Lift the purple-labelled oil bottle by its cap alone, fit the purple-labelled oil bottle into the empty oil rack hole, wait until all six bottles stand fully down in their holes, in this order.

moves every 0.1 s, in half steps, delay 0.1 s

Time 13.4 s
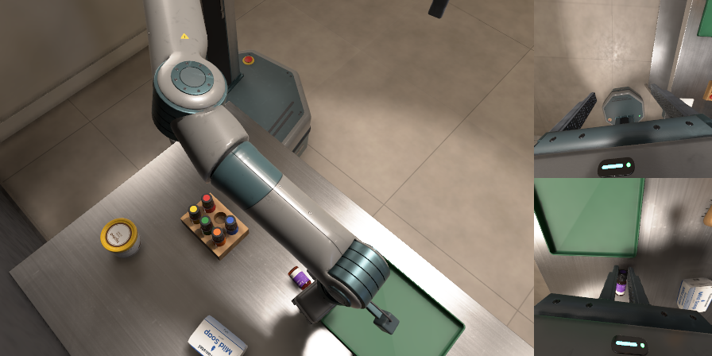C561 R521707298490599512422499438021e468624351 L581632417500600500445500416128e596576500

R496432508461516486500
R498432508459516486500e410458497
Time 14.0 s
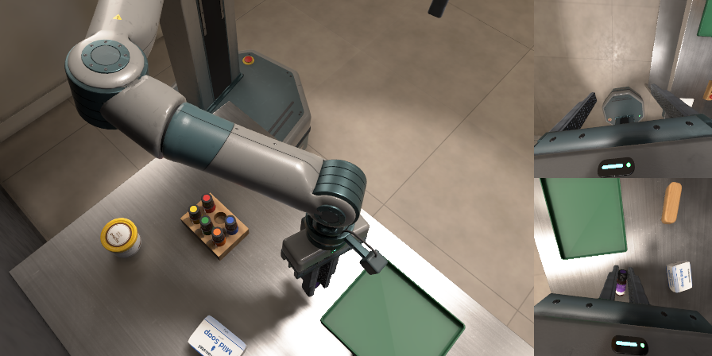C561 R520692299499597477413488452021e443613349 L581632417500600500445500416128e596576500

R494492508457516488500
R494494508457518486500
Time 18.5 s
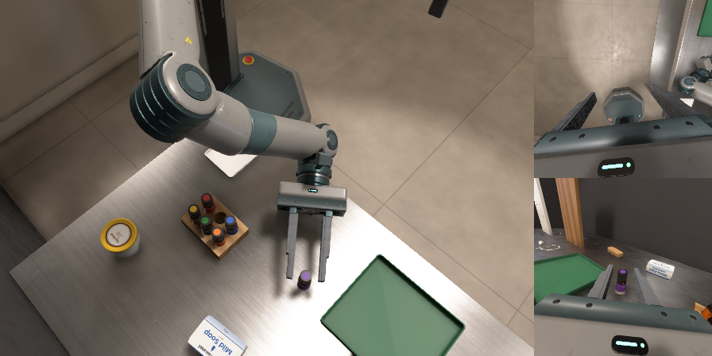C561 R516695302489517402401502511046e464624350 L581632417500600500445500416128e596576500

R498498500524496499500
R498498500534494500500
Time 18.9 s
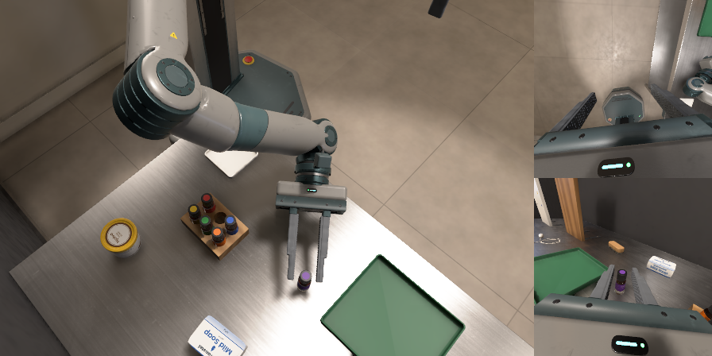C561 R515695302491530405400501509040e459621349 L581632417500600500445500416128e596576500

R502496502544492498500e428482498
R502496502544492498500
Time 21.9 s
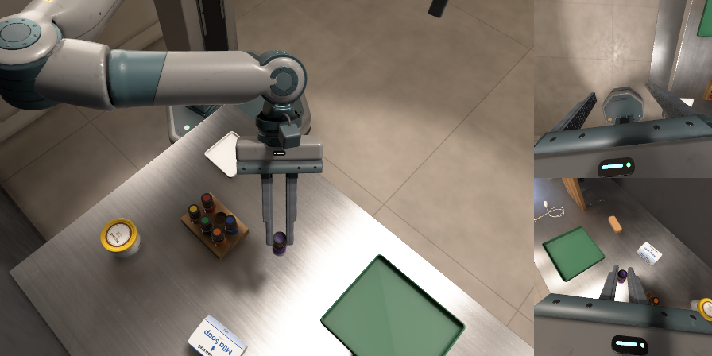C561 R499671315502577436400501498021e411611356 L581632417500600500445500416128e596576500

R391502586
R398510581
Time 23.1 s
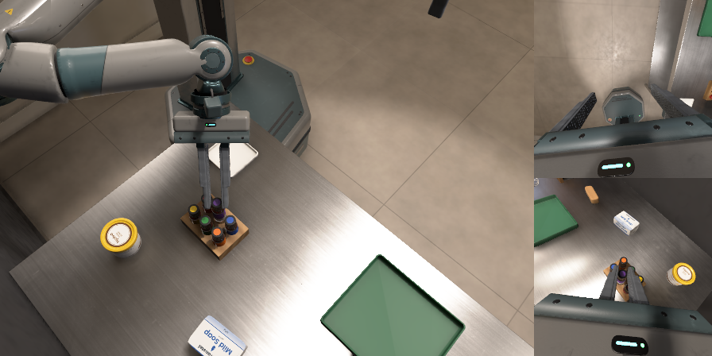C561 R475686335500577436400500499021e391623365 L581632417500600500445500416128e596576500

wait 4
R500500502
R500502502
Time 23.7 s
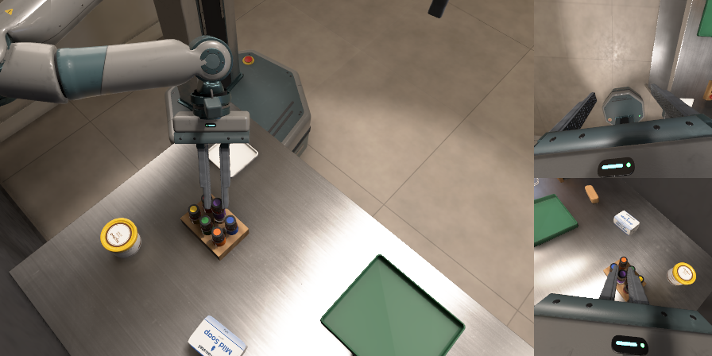C561 R475686335501577436400500499021e391623365 L581632417500600500445500416128e596576500

R500506502
R498510502
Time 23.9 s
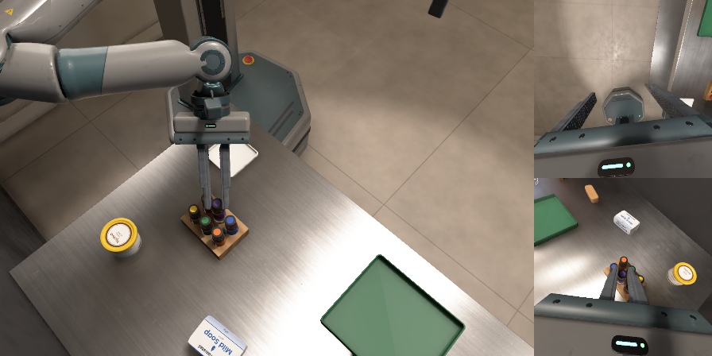C561 R475687335500577436400500499021e391623365 L581632417500600500445500416128e596576500

R498512502
R498512502
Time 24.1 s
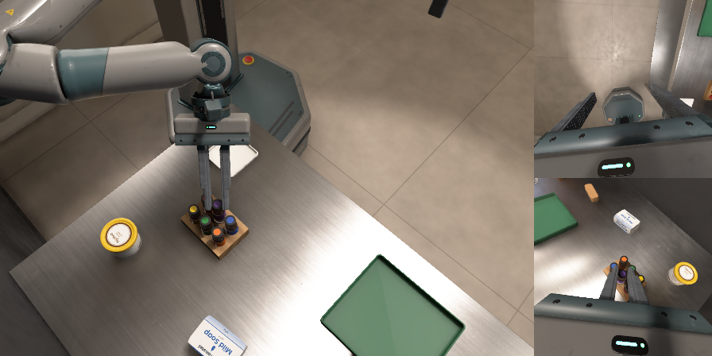C561 R474688335501577436400500499021e391623365 L581632417500600500445500416128e596576500

R500510504
R500510504
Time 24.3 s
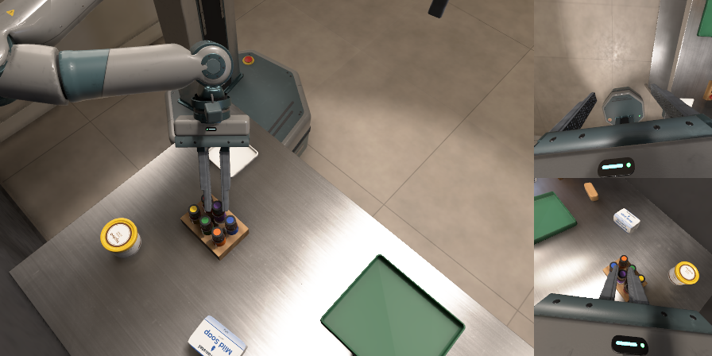C561 R474689335501577436400500499021e392623365 L581632417500600500445500416128e596576500

R500512504
R500512502
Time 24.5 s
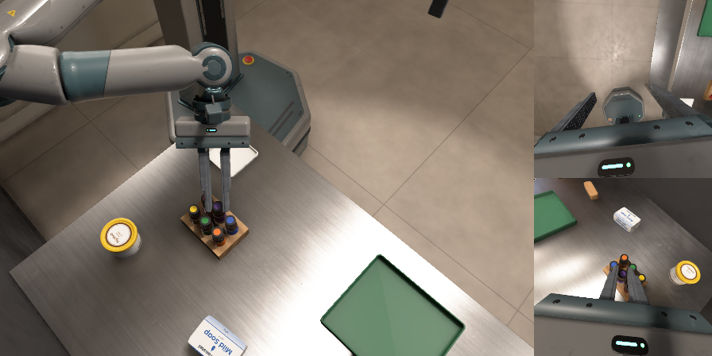C561 R475690335500577436400500499021e392623365 L581632417500600500445500416128e596576500

R500512502
R500510502
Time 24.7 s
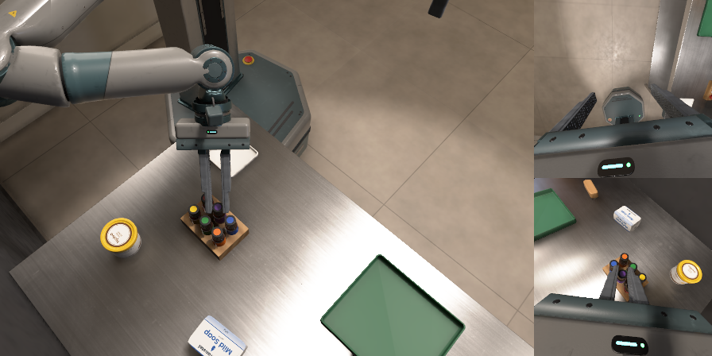C561 R475692335500577436400500499021e392623365 L581632417500600500445500416128e596576500

R500508502
hold
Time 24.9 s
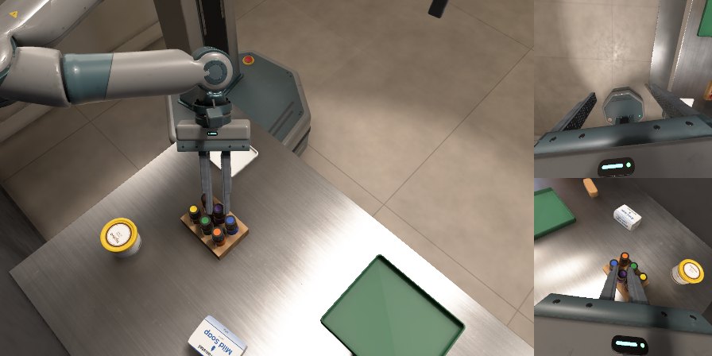C561 R475693335501577436400500499021e392623365 L581632417500600500445500416128e596576500

hold
R498500502500500500513
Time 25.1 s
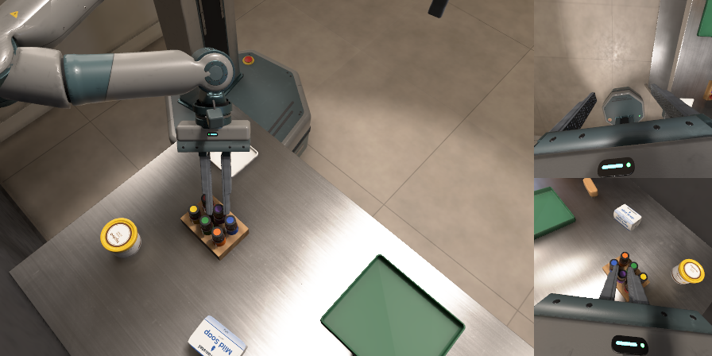C561 R475693335500577436400500499021e393623365 L581632417500600500445500416128e596576500

hold
hold
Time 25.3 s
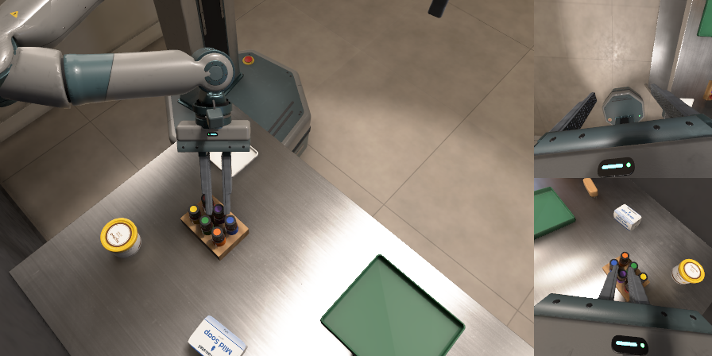C561 R475693335500577436400500499034e393623365 L581632417500600500445500416128e596576500

hold
R500496504
R500488504
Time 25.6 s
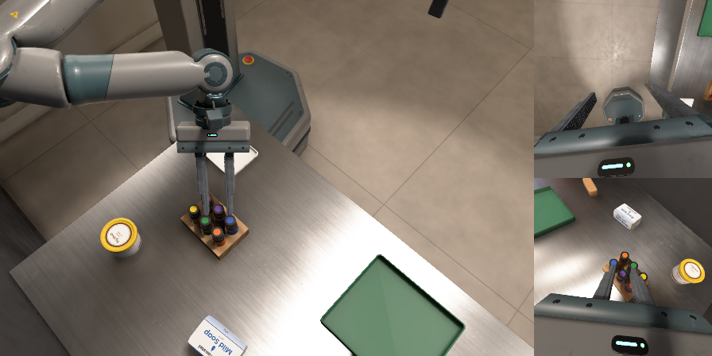C561 R474693335500577436400500499034e393623365 L581632417500600500445500416128e596576500

R500476502
R500456502
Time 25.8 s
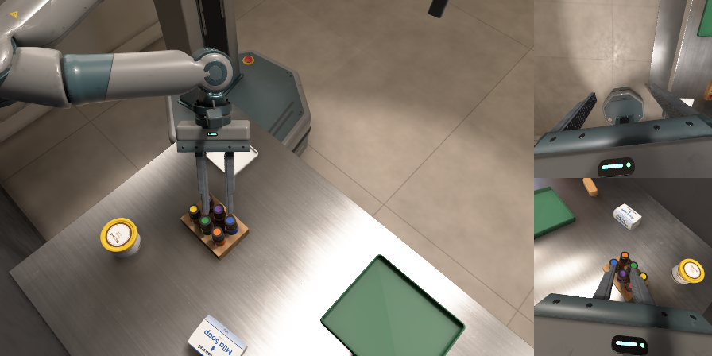C561 R475692335501577436400500499034e392623365 L581632417500600500445500416128e596576500

R500438502
R500416506
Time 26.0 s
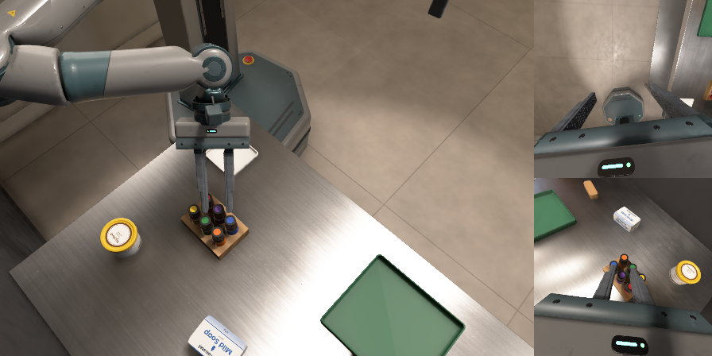C561 R474689335500577436400500499034e392623365 L581632417500600500445500416128e596576500

R499404510498500500536
R499404512
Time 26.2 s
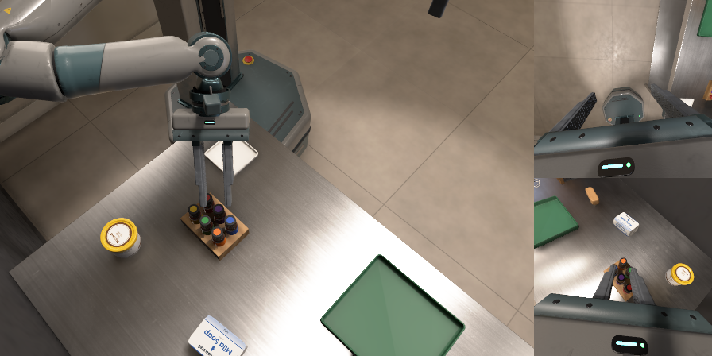C561 R475682335501577436400500499034e391623366 L581632417500600500445500416128e596576500

R499416512
R500436508
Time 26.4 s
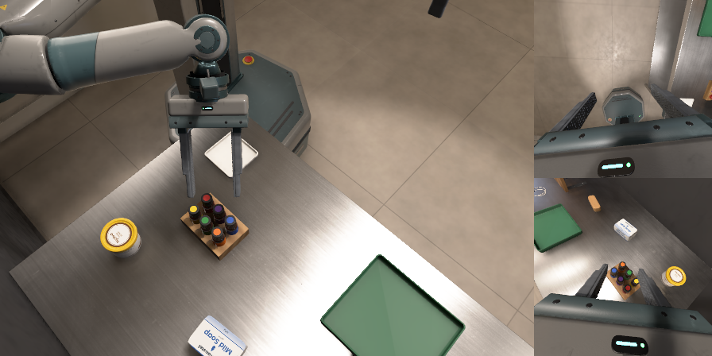C561 R475672336501576436400500498070e390622366 L581632417500600500445500416128e596576500

R500456506
R500474504
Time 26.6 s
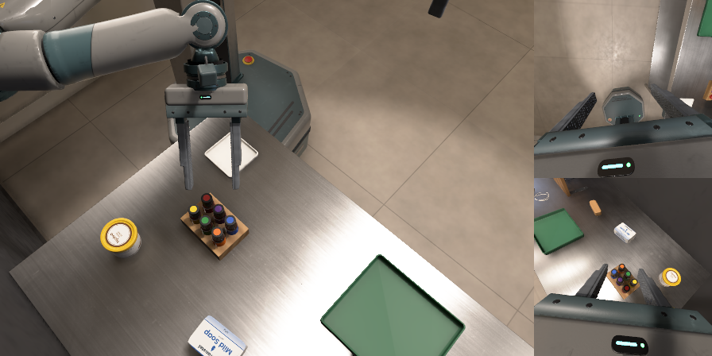C561 R475669337501576436400500498070e391622366 L581632417500600500445500416128e596576500

hold
hold
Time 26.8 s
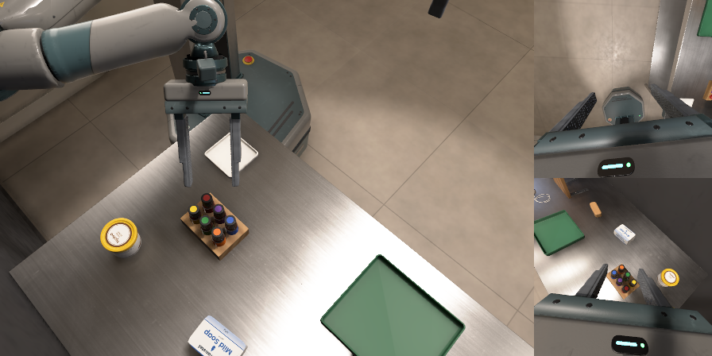C561 R474667337501576436400500499070e391621366 L581632417500600500445500416128e596576500

hold
hold
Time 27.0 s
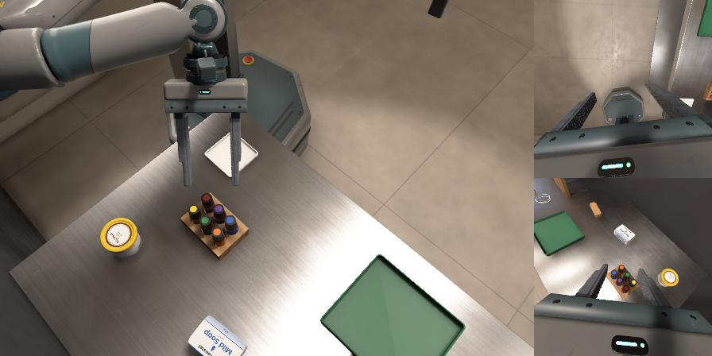C561 R475667337501576435400500499070e391621366 L581632417500600500445500416128e596576500

hold
hold
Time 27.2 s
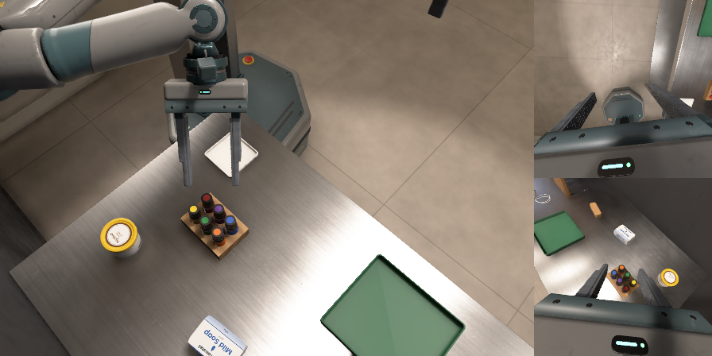C561 R475667337501576435400500499070e391621366 L581632417500600500445500416128e596576500

hold
hold
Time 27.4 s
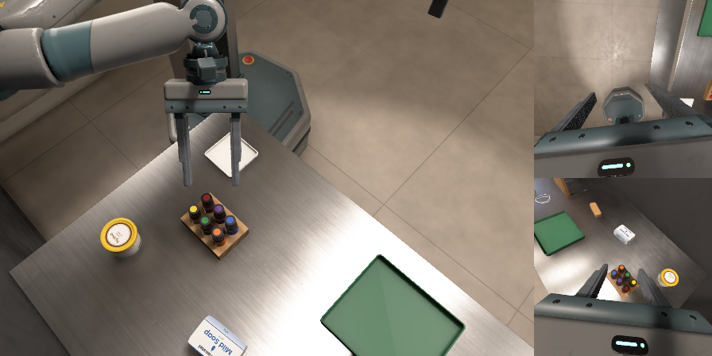C561 R475667337501576435400500499070e391621366 L581632417500600500445500416128e596576500

hold
hold
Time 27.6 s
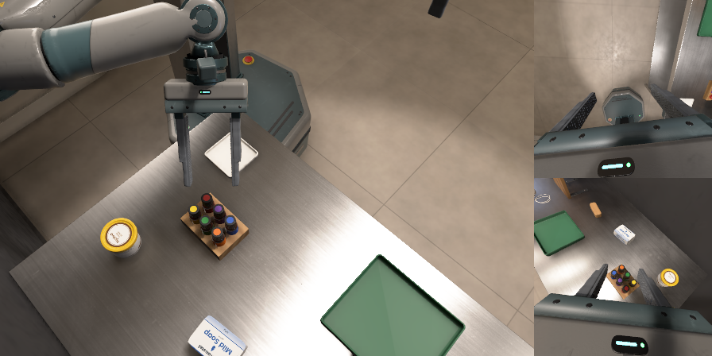C561 R475667337501576435400500499070e391621366 L581632417500600500445500416128e596576500

hold
hold
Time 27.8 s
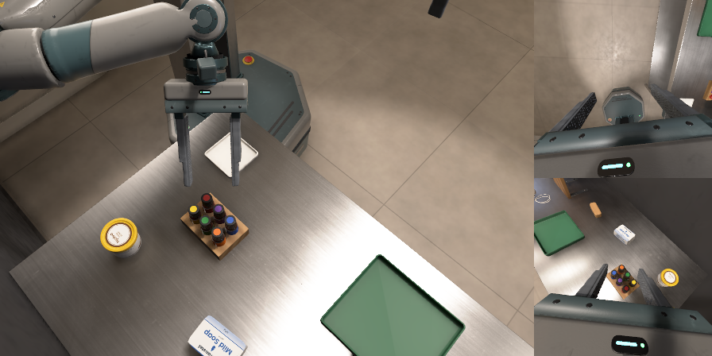C561 R475667337501576435400500499070e391621365 L581632417500600500445500416128e596576500

hold
hold
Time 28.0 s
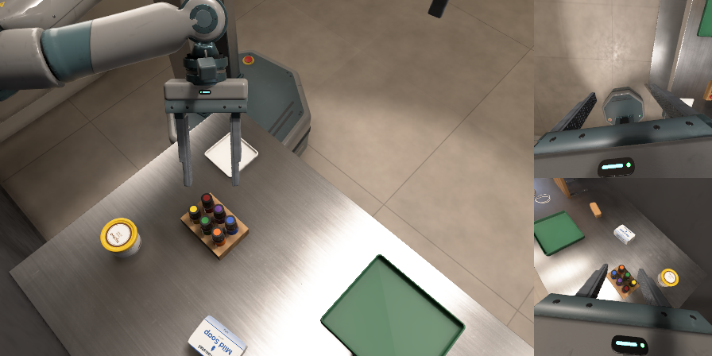C561 R475667337501576435400500499070e391621365 L581632417500600500445500416128e596576500

hold
hold
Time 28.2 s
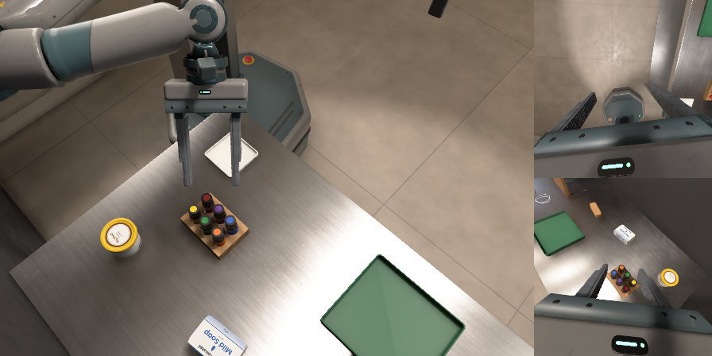C561 R475667337501576435400500499070e391621365 L581632417500600500445500416128e596576500

done
